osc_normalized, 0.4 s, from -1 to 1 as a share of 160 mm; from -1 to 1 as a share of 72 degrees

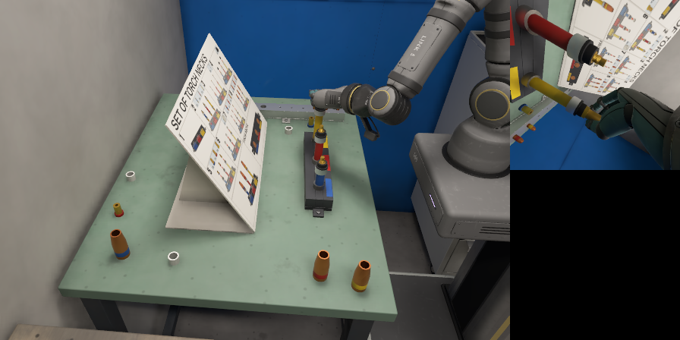R 419 -95 166, 3 -94 -34, 100 3 1, 0, tips 14 36 102, 21 46 104, 4 37 100. Base. Camera 515 743 627, 6 -76 -64, -100 -8 0

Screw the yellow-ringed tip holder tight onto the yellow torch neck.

[0.009, 0.056, 0.002, 0.000, -0.004, -0.091, 1.00, 0.002, 0.022, -0.018, -0.001, -0.016, -0.002, -0.005, -0.024, -0.013, 0.001, -0.001, -0.001]
